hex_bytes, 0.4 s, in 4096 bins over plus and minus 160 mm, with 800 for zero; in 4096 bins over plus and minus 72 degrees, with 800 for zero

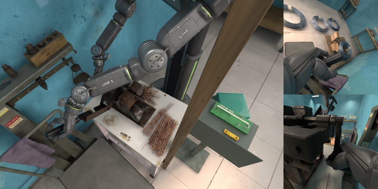R -234 857 564, 47 76 -45, -57 -13 -81, 0, tips 12 38 103, 18 42 105, 3 41 103, -10 38 102, -24 40 92. L -365 644 209, -93 27 -24, -35 -59 73, 21, tips 13 -22 104, 21 -59 105, 2 -53 105, -11 -55 102, -24 -67 92. Base. Camera 925, -2 87 50, 100 2 0

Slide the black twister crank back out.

7B27FF7CA800800800FFF8008008008008008008008008008008008008008008007FF7FF7FC8008008004157F883080C7E477E80381274C7FF7FA7667FD81D726782800800800
